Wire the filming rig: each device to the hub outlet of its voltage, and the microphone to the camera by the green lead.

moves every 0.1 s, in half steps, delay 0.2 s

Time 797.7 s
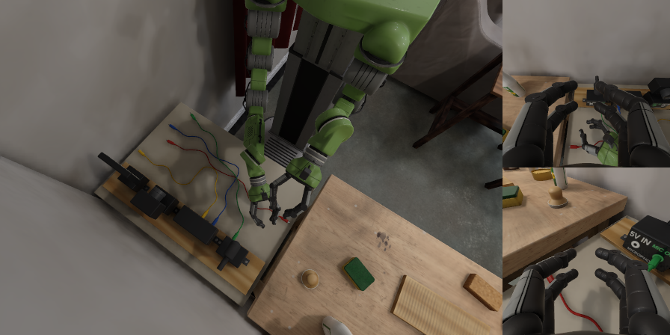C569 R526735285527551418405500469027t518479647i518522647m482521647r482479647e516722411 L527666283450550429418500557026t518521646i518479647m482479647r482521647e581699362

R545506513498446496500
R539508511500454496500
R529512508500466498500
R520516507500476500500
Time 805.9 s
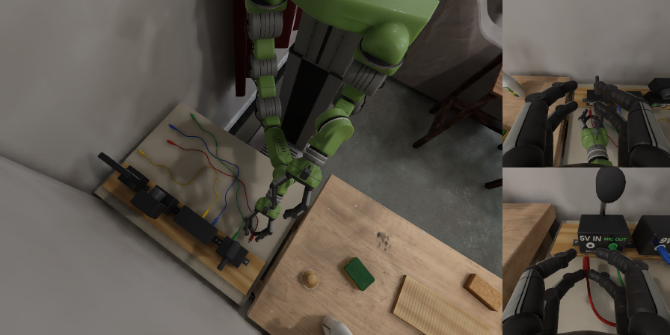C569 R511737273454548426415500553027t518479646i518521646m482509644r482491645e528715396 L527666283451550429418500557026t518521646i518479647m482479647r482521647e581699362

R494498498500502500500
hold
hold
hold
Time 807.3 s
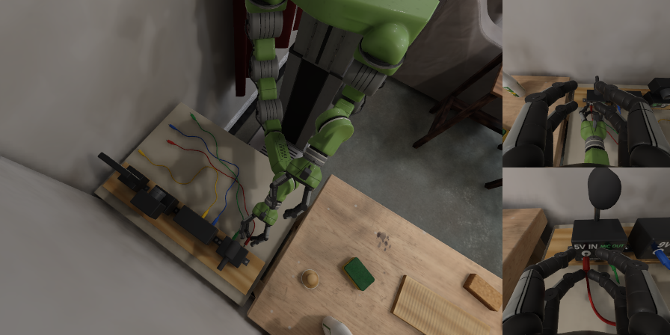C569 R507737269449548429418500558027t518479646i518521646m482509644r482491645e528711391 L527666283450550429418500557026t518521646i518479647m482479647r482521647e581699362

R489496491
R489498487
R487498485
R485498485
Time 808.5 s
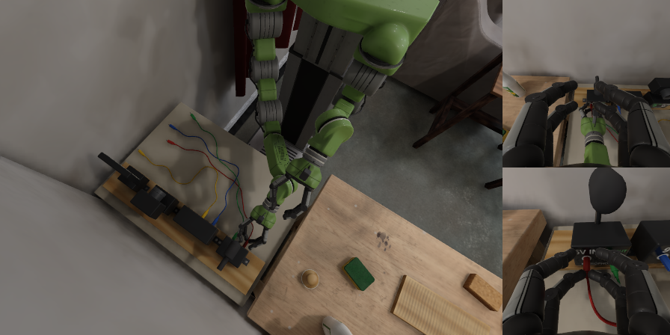C569 R506737267450549429418500558027t518479646i518521646m482510644r482492644e528709388 L527666283450550429418500557026t518521646i518479647m482479647r482521647e581699362

hold
hold
Rm500514503r500484502
Rm500517503r500482502
Rm500518503r500480502
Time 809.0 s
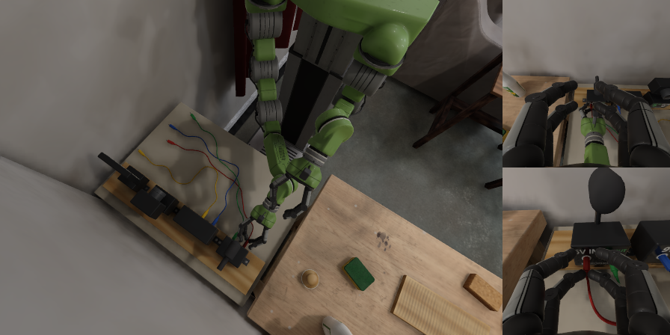C569 R506737267449548428418500558027t518479646i518521646m482509644r482492645e528710388 L527666283450550429418500557026t518521646i518479647m482479647r482521647e581699362

R500498504m500507501r500493501
Rm500499500r500501500
Rm500496500r500505500
R500496506
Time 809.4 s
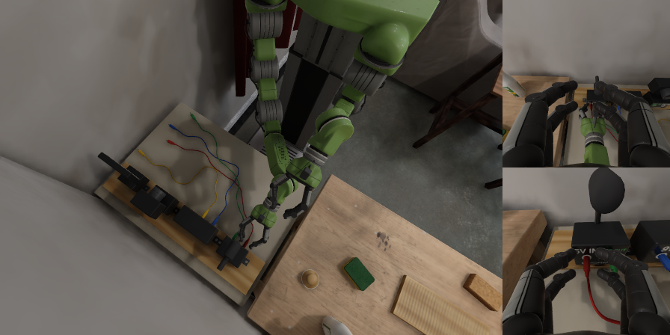C569 R506737267449548428418500558027t518479646i518521646m482525647r482474647e528710389 L527666283450550429418500557026t518521646i518479647m482479647r482521647e581699362

R503494510
R503490514
R501484520
R496474528
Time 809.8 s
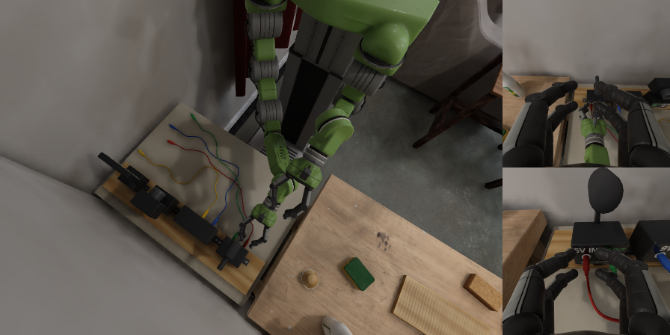C569 R507736268449548429418500558027t518479646i518521646m482522647r482479647e528711389 L527666283450550429418500557026t518521646i518479647m482479647r482521647e581699362

R485464539
R471454550
R458446557
R448442562
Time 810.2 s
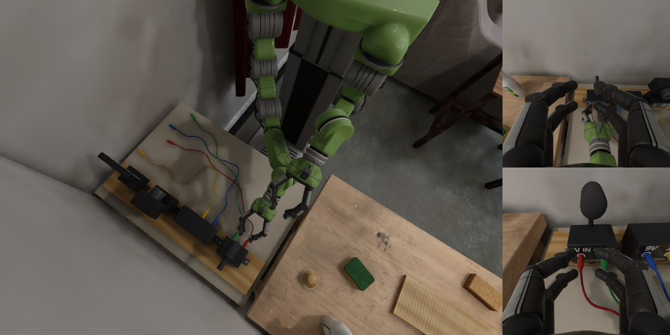C569 R506731274450548428418500558027t518479646i518521646m482521647r482479647e527713394 L527666283450550429418500557026t518521646i518479647m482479647r482521647e581699362

R442438564
R438436564502500500500
R436434564
R436434566
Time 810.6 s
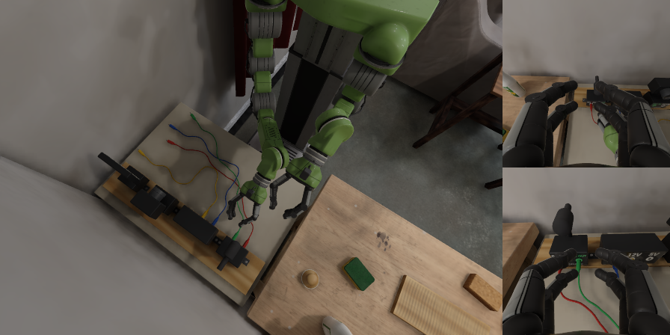C569 R495719286450548428418500557027t518479646i518521646m482521647r482479647e523716404 L527666283450550429418500557026t518521646i518479647m482479647r482521647e581699362

R436434566
R438434566
R438434566502502500500
R438434566
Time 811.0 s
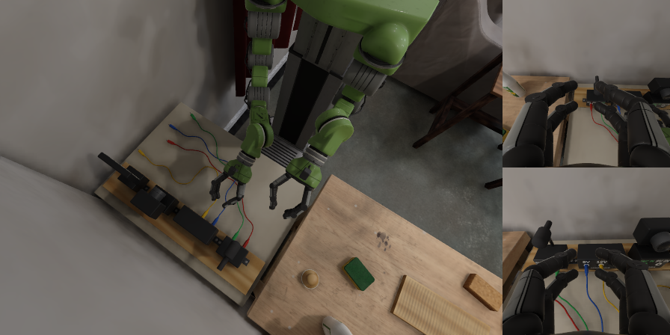C569 R482705300450549428418500557027t518479646i518521646m482521647r482479647e518716410 L527666283450550429418500557026t518521646i518479647m482479647r482521647e581699362

R438436566
R438436566
R438434566
R438434564
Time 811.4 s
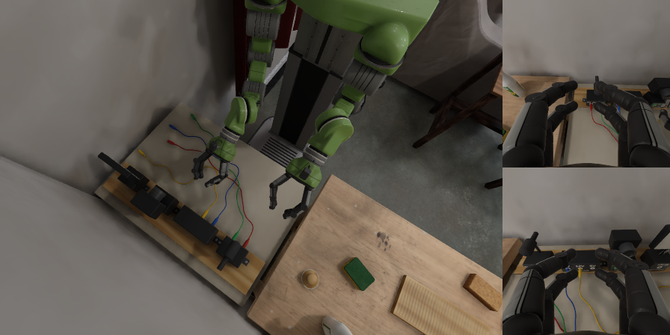C569 R469691314450549428418500557027t518479646i518521646m482521647r482479647e512713414 L527666283450550429418500557026t518521646i518479647m482479647r482521647e581699362

R440438564
R446440560
R451446553
R461456545502500498500
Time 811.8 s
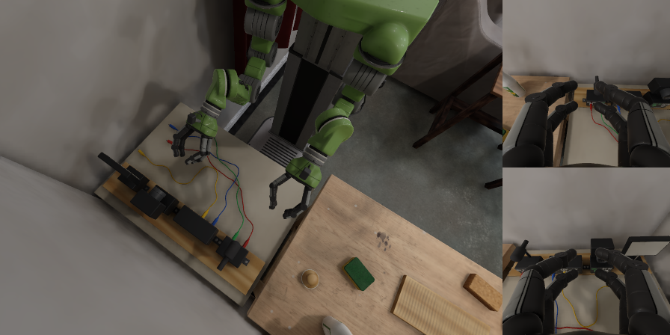C569 R455677328450549429418500557027t518479646i518521646m482521647r482479647e506708416 L527666283450550429418500557026t518521646i518479647m482479647r482521647e581699362

R472468532
R483480521
R493490511
R498494506
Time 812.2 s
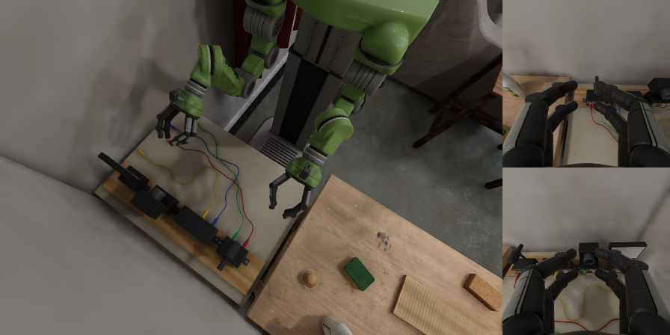C569 R446668338451550429418500557027t518479646i518521646m482521647r482479647e500701417 L527666283450550429418500557026t518521646i518479647m482479647r482521647e581699362

hold
hold
hold
hold
